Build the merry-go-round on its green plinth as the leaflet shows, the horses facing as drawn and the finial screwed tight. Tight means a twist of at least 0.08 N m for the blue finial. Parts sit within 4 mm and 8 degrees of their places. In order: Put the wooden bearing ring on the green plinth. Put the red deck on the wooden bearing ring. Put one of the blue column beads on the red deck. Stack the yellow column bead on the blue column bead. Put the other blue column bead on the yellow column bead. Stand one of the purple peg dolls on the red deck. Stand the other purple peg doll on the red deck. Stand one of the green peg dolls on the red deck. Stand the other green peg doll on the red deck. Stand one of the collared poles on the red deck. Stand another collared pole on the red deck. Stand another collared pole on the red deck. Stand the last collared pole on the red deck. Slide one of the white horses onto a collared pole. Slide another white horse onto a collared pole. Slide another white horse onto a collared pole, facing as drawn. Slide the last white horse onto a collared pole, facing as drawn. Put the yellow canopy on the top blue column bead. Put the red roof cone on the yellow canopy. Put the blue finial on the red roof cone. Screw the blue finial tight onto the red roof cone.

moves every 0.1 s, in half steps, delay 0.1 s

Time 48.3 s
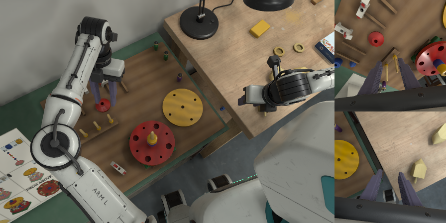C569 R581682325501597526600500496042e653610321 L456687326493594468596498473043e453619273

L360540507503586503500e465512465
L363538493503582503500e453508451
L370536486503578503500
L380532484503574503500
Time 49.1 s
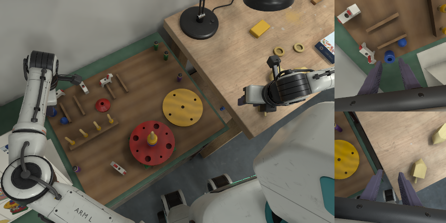C569 R581682325501597526600500496042e654610321 L406700325469595493522500402043e439625256

hold
hold
L499520499
L499542499
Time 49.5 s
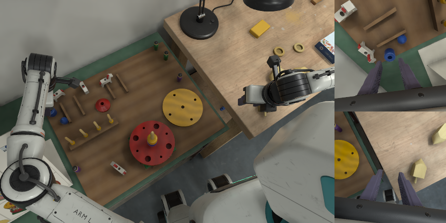C569 R581682325501597526600500496042e654610321 L405701325468594494519500402043e439625256

L499550499
L500546500
L501528499
L500510500501500499483
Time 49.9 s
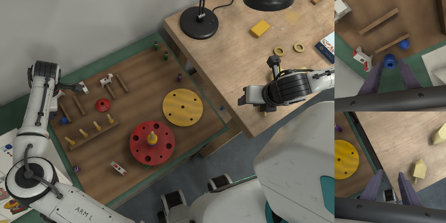C569 R581682325501597526600500496042e653610321 L405710325468594493519500402043e439629257

L500502500
L500502500
hold
hold
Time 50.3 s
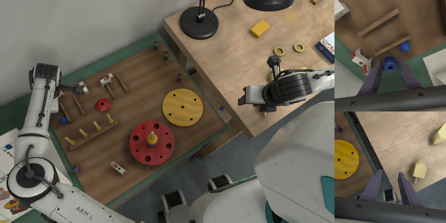C569 R581682325501597526600500496042e653610321 L405712325468595494519500402043e439630257

hold
L500496500
L501476501e501482501
L507452501500496500490
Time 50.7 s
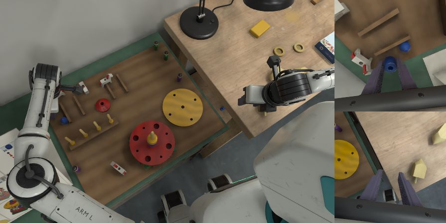C569 R581682325501597526600500496042e654610321 L405712325468595494519500402033e439630257

R500500500 L534444511500482500500
L566450524499464501500
L596470537497450500500
L615490544499442499500
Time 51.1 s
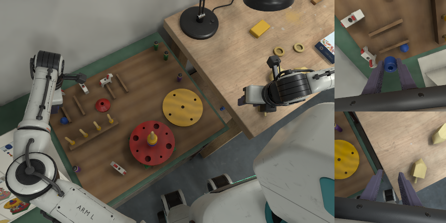C569 R581682325501597526600500496042e653610321 L412701327469595490533501406033e442625261

L622500542500438500500e572504581
L624498540499436501500
L627488528500432500500
L629482513500428500500
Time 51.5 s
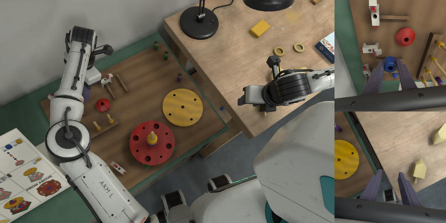C569 R581682325501597526600500496042e653610321 L439699337477594476572500430033e457626278

L624466489500426500500
L619454466501426499500e486472489
L602442443500430497500e459462467
L588434426499434496500e445460451
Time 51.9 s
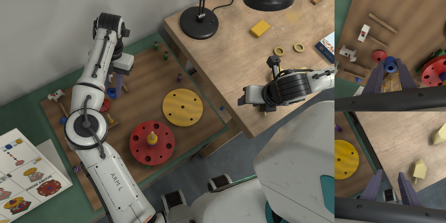C569 R581682325501597526600500496042e653610321 L466692335492595469598501479033e462624282

L574430415500438497500
L566430408499444499500
L562430407497446497500
L561430408497446497500
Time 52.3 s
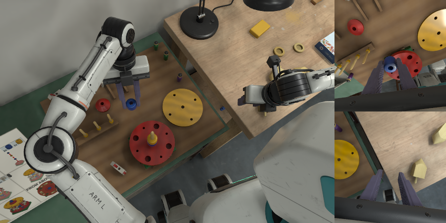C569 R581682325501597526600500496042e653610321 L484678318507595470597501525033e450616269

L561430411497448497500e463466432
L557440418497452497500e472468438
L538480442497466497500
L518518470499484496500
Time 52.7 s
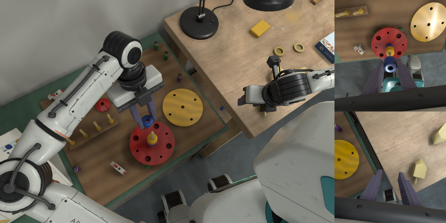C569 R581682325501597526600500496042e653610321 L497663299518595475580500560033e442609255

L507522490499494499500
L501508499500498500500
hold
hold
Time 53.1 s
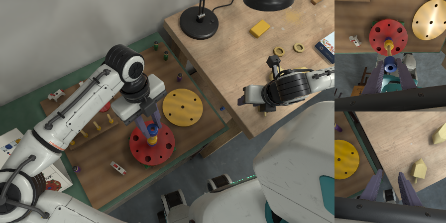C569 R581682325501597526600500496042e653610321 L499666295521595475575500566033e440610252

hold
L500504500
L500506500
L499508499
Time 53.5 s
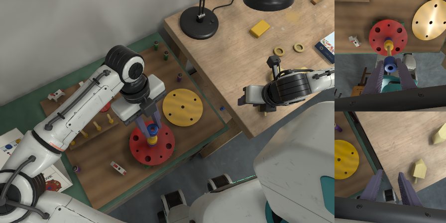C569 R581682325501597526600500496042e653610321 L499666295521595476575500566033e440610252

L499510499
L500512500
L500512500
L500512500
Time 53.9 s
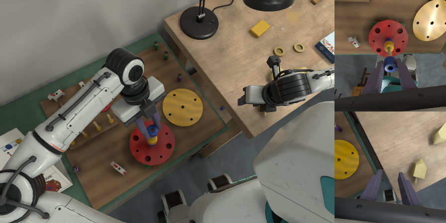C569 R581682325501597526600500496042e653610321 L499669295521595476575500566033e439611252

L500510500
L500510500
L500508500
hold
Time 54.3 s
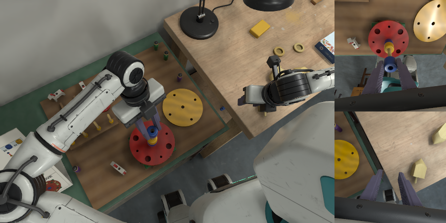C569 R581682325501597526600500496042e653610321 L499671295521595476575500566033e439612252

hold
L500520500
L500542500
L500554500
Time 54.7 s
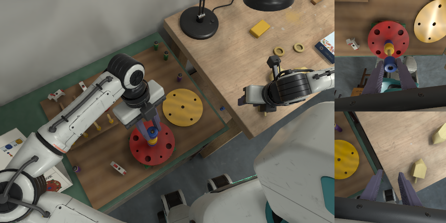C569 R581682325501597526600500496042e653610321 L499674295521595476575500566033e439613252

L500554500
L500540500e497510500
L500524500500500500510
L500512500
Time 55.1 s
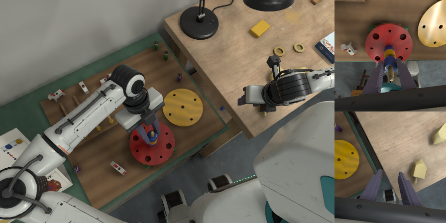C569 R581682325501597526600500496042e653610321 L499684295521595475575500566033e438617252

hold
hold
hold
hold
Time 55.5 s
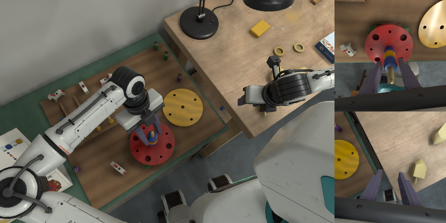C569 R581682325501597526600500496042e653610321 L499685294521594475575500566043e438618252

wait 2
R480506494497508500494 L497480506
R455514489492516500500 L486462514501500501500
R424526480484524501500 L452468528510500507500
R400534473479530504500e395508531 L421484542518502516500
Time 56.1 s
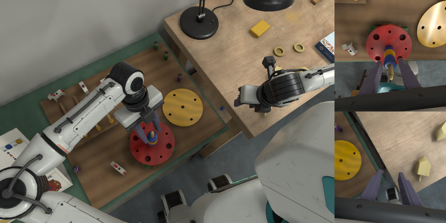C569 R576684323503597523599500490042e647610323 L498681296521595476575500566043e438616252

R385536470476534507500e391516524 L400498550524504521500
R381536475476538510500e398528517 L388508555527504524500
R380536490475544514500 L384512557530504524500
R383534513472550517500 L384512557530504524500e486502463
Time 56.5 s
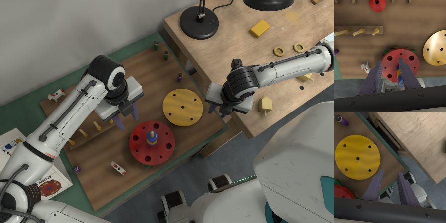C569 R552692318503600505593499464036e623613329 L477680306507599492577500564043e436615246

R401528551472554523500 L388510555530506524500
R424520588475554525500 L395508554528506523500
R453510612477550525500 L419506541523502520500
R476502623482544524500 L446504528516502513500
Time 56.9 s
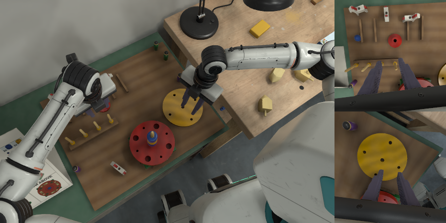C569 R530698327487598485572499431036e614625330 L453682318490599513579499561043e433617239

R489498627487540524500e517530503 L475502514508502506500
R492498622490538524500e508522503 L493500504503500503500
R494498596493530518500
R499498566497520511500
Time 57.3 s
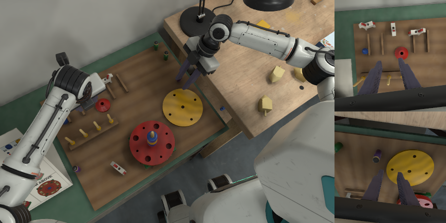C569 R526698353465592480548499412036e615632331 L445682322485597520580500560043e432619237

R499498535500510506500 L500500500
R501500513
hold
hold
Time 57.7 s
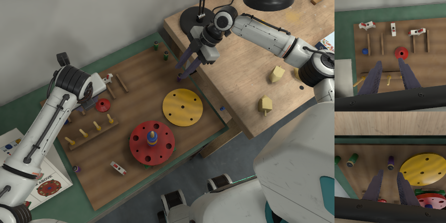C569 R525697362459589481539499408036e614634331 L445682322484597520580500560043e432619237

R501520501
R499542501
R499550501
R500546500501500501500
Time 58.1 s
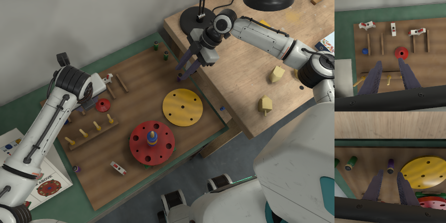C569 R526702362459589482539500408036e614637331 L445682322484597520580500560043e432619237

R501530499
R501512501500500500476
hold
hold
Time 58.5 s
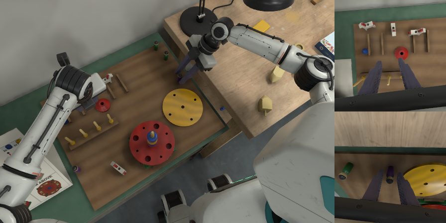C569 R526709362458589482539500408036e614640330 L445682322484597520580500560043e432619237

R500500500
hold
hold
R499496499
R500478494500498500490
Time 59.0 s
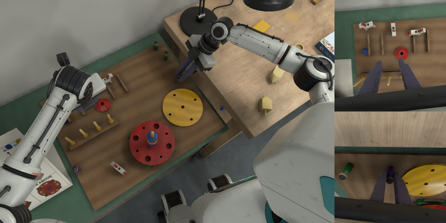C569 R526709362458589482539500408019e614640330 L445682322485597520580500560043e432619237

R499458482500492500500
R490456442500476500500e503472503
R480464401500460500500
R479472380500452500500
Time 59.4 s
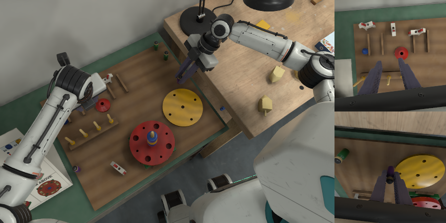C569 R524701353461589477551501414018e615637331 L445682322484597520580500560043e432619237

R479476374499448499500
R479478371499446499500e463490497
R479478371497446500500e460488494
R480478373497446500500e455490492
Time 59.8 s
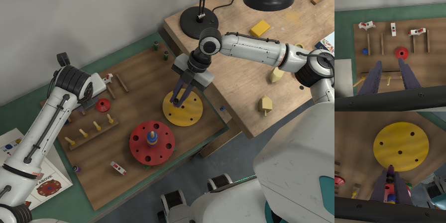C569 R519696325473590465580500440018e611634331 L445683322485597520580500560043e432619237

R479478374500446500500
R480482378500448500500
R482488388499452499500
R489510424497468500500
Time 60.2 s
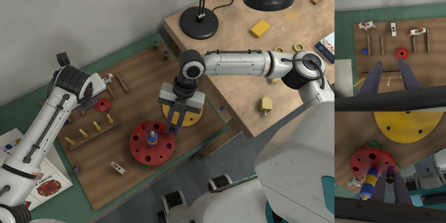C569 R515691298489590457597500477018e599632328 L445682322484597520580500560043e432618237

R496530462499484501500
R499526487
hold
hold
